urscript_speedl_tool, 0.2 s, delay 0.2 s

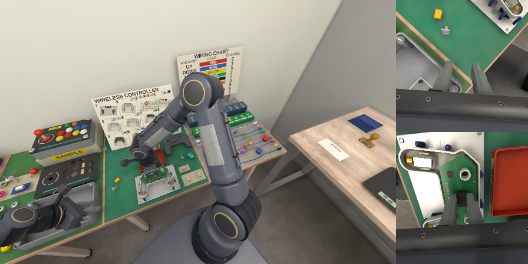R -209 667 327, -1 100 1, -37 -1 93, 15. L -412 635 170, 25 86 43, 87 -1 -50, 30. Base. Camera 1528, 0 75 66, 100 0 0

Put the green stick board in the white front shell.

speedl(in_tool([-0.001, 0.002, 0.002, 0.01, -0.01, 0.00]), a=5) # right
rq_move(186) # right
speedl(in_tool([0.000, 0.000, 0.000, 0.00, 0.00, 0.00]), a=5) # left
rq_move(185) # left
set_base([0.000, 0.000, 0.00])
